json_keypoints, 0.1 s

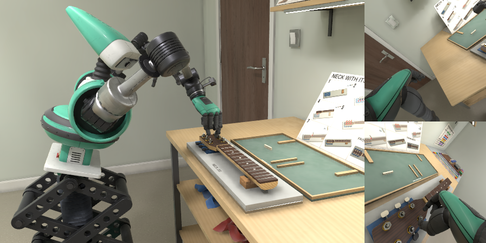R 478 -170 87, 0 0 -100, 39 -92 0, 12, tips 15 28 124, 15 66 125, 6 44 72, -10 42 63, -21 39 59. L 403 231 224, 0 0 -100, -100 0 0, 96, tips 15 12 123, 21 -106 124, 4 -106 125, -13 -107 122, -28 -104 102. Base. Camera 88 -1277 432, 24 94 -25, 97 -26 -5
{"right": {"points": [478.0, -170.3, 207.2, 471.3, -155.1, 87.3, 483.9, -184.8, 87.2], "thumb": [15.0, 28.0, 124.2], "index": [15.4, 66.1, 125.4], "middle": [6.4, 44.3, 72.3], "ring": [-10.0, 41.5, 63.3], "little": [-21.4, 38.7, 59.1]}, "left": {"points": [402.7, 230.7, 343.7, 344.8, 230.7, 223.6, 460.8, 230.9, 223.7], "thumb": [15.1, 12.0, 123.1], "index": [21.1, -105.7, 124.2], "middle": [4.0, -106.2, 125.3], "ring": [-12.5, -106.9, 121.5], "little": [-28.1, -104.4, 102.2]}, "base": [0.0, 0.0, 0.000]}

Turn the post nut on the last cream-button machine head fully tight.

{"right": {"points": [482.8, -170.2, 207.3, 469.9, -160.2, 87.3, 496.3, -179.3, 87.3], "thumb": [15.1, 27.6, 124.8], "index": [14.9, 65.3, 125.6], "middle": [6.4, 44.5, 72.5], "ring": [-10.0, 41.5, 65.0], "little": [-20.8, 38.7, 59.7]}, "left": {"points": [403.0, 229.8, 344.2, 345.1, 230.1, 224.2, 461.1, 230.3, 224.2]}, "base": [0.0, -0.1, 0.000]}
